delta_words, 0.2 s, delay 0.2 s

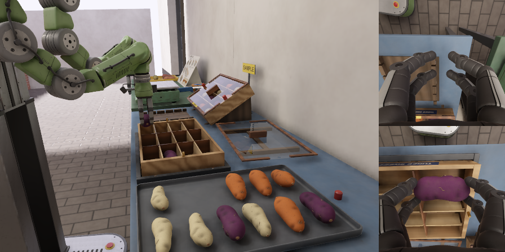R -188 292 1036, 0 100 0, -21 0 98, 77, tips 19 -48 147, 18 45 147, -18 47 147, -18 -48 147. L -327 256 1470, 0 100 0, -19 0 98, 19, tips 19 17 146, 18 -17 146, -18 -17 146, -18 16 147. Base. Camera 398, -1 31 95, 100 4 0

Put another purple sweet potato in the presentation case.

R right 1 down 15 away 1 tipaway 0 close 15t500507500i500487499m500485500r500517499 L right 0t500500500i500500500m500500500r500500500 B500500500
